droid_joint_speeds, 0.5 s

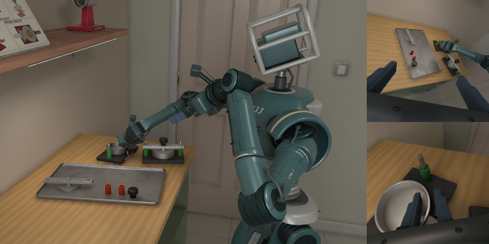R joints 64 55 -83 85 -152 95 112, 518 -498 48, 16 -77 -61, -97 -22 2, 23. L joints 74 52 -23 133 -83 83 43, 357 116 409, 48 -69 -54, -69 -68 26, 110. Torso joints 465. Base. Camera 542 1145 737, -16 -93 -33, -99 16 4

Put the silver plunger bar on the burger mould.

[0.24, -0.02, 0.01, 0.20, 0.05, 0.03, -0.29, 0.79, 0.01, 0.00, 0.00, 0.00, 0.00, 0.00, 0.00, 0.00, -0.002, 0.000, 0.000, 0.000]
